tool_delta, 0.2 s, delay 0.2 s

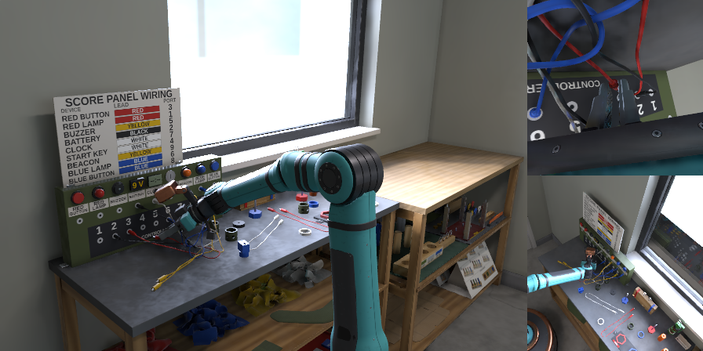R -313 604 1381, -82 57 3, -3 0 -100, 10. Camera 1508, 0 28 96, 100 -1 0

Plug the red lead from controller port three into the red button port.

R473572479521501514490
